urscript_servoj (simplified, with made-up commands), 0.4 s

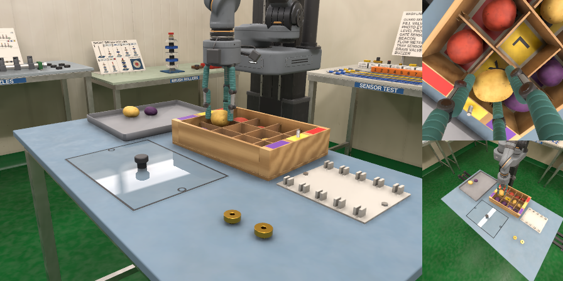R joints -88 72 38 104 -11 44 4, 428 256 81, 0 0 -100, 1 100 0, 58. Torso joints 796. Base. Camera 1081 1015 336, -60 -74 -32, -78 63 0
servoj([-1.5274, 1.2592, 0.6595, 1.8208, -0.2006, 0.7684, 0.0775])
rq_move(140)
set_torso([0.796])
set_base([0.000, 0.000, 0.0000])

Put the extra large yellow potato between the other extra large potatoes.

servoj([-1.5346, 1.2713, 0.6861, 1.8319, -0.1767, 0.7170, 0.0790])
rq_move(110)
